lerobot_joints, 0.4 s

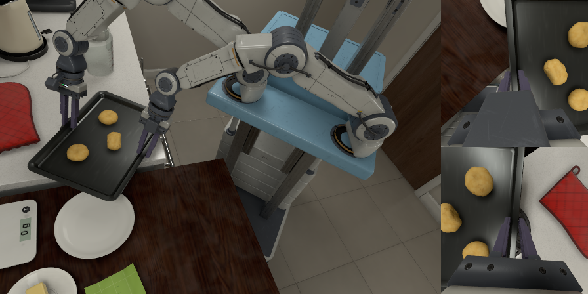R joints 61 50 90 32 37 86, 601 -601 73, 34 5 -94, 13 -99 -1, 19. L joints -69 60 68 153 -42 -83, 566 -356 69, 36 -10 -93, 14 -98 16, 18. Torso joints 824. Camera 1000 -50 787, -63 -12 -77, -42 89 20
{"right_j1.pos": 60.9, "right_j2.pos": 49.7, "right_j3.pos": 89.9, "right_j4.pos": 32.1, "right_j5.pos": 37.4, "right_j6.pos": 86.3, "right_grip.pos": 23, "left_j1.pos": -69.0, "left_j2.pos": 60.2, "left_j3.pos": 67.9, "left_j4.pos": 153.3, "left_j5.pos": -42.0, "left_j6.pos": -82.5, "left_grip.pos": 22, "t1.pos": 824.3}

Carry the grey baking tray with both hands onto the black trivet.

{"right_j1.pos": 66.2, "right_j2.pos": 55.6, "right_j3.pos": 80.1, "right_j4.pos": 29.9, "right_j5.pos": 40.3, "right_j6.pos": 89.5, "right_grip.pos": 0, "left_j1.pos": -70.6, "left_j2.pos": 72.3, "left_j3.pos": 44.0, "left_j4.pos": 158.7, "left_j5.pos": -50.3, "left_j6.pos": -93.8, "left_grip.pos": 1, "t1.pos": 824.5}
